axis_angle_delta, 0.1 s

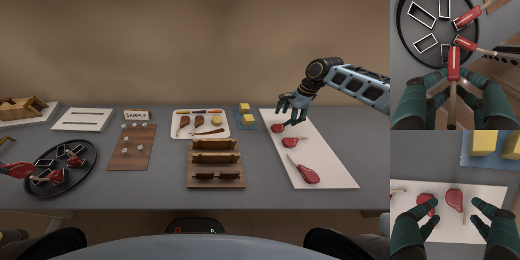R 540 -409 104, 0 1 -100, 100 8 0, 59, tips 18 -38 131, 19 37 131, -19 38 131, -19 -38 131. L 265 603 143, -11 -28 -95, -48 -83 30, 16, tips 19 14 130, 19 -18 130, -19 -5 130, -19 6 130. Base. Head 0 52. Camera 128 1 530, 62 0 -79, 0 -100 0

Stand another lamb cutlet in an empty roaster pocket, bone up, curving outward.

right position: 0.0 0.0 -2.0; rotation: -0.92 0.18 -0.35 0.3; gripper: 5.9; thumb: 0.0 0.0 0.0; index: 0.0 0.0 0.0; middle: 0.0 0.1 0.0; ring: 0.0 0.0 0.0
left position: -0.1 0.0 -2.7; rotation: 0.95 -0.22 -0.25 0.4; gripper: 0.1; thumb: 0.0 -0.8 -0.3; index: 0.0 1.5 -0.6; middle: 0.0 1.4 -0.7; ring: 0.0 -1.4 -0.7
head: 0.2 0.0
